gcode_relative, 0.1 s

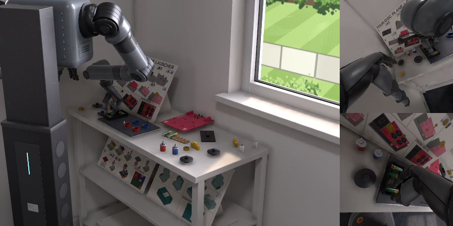R 452 -28 43, -36 19 -91, 52 -77 -36, 6, tips 17 30 123, 25 62 125, 6 44 66, -13 42 58. L 419 180 194, 0 0 -100, -94 34 0, 96, tips 17 13 122, 29 -106 123, 6 -107 125, -18 -107 121. Base. Camera -1542 -1036 849, 89 31 -34, 33 -94 0

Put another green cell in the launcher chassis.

T1 G91 G1 X0.1 Y0.1 Z10.4 A0.0 B0.0 C0.0 S6.9
T1 M100 (middle) 0.0 -0.4 1.9
T1 M100 (ring) 0.1 -0.1 1.6
